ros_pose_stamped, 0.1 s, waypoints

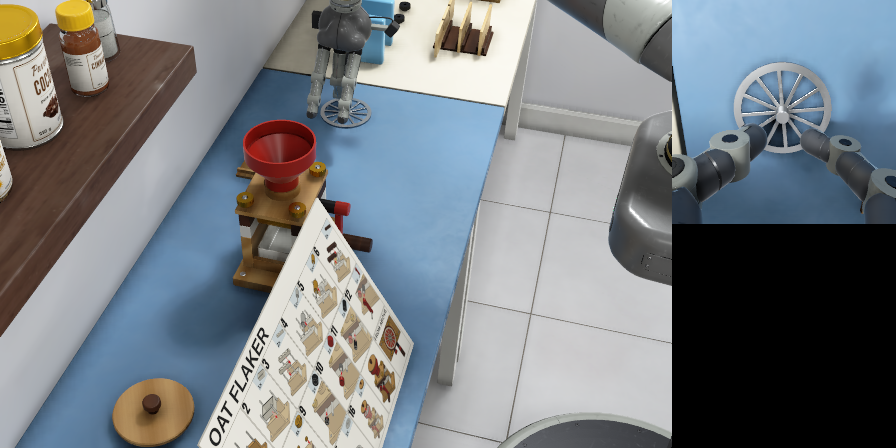R 725 -343 71, 0 0 -100, -10 100 0, 26, tips 0 -26 176, 30 125 157, 0 23 178, -30 125 157. Base. Camera 158 1089 1098, 28 -68 -67, -93 -38 -1
pose: {position: {x: 0.7250, y: -0.3428, z: 0.0706}, orientation: {x: 0.049, y: -0.999, z: 0.000, w: 0.000}}
gripper: {position: 0.0257}
thumb: {thumb_x: 0.0000, thumb_y: -0.0257, thumb_z: 0.1760}
index: {index_x: 0.0303, index_y: 0.1249, index_z: 0.1568}
middle: {middle_x: 0.0000, middle_y: 0.0233, middle_z: 0.1780}
ring: {ring_x: -0.0303, ring_y: 0.1247, ring_z: 0.1569}
base: {forward: 0.0000, left: 0.0000, turn_left: 0.000}

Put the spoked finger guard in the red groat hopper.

pose: {position: {x: 0.7258, y: -0.3431, z: 0.0707}, orientation: {x: 0.045, y: -0.999, z: 0.001, w: 0.002}}
thumb: {thumb_x: 0.0000, thumb_y: -0.0256, thumb_z: 0.1761}
index: {index_x: 0.0303, index_y: 0.1253, index_z: 0.1570}
middle: {middle_x: 0.0000, middle_y: 0.0233, middle_z: 0.1786}
ring: {ring_x: -0.0303, ring_y: 0.1251, ring_z: 0.1572}
base: {forward: 0.0002, left: 0.0000, turn_left: 0.000}
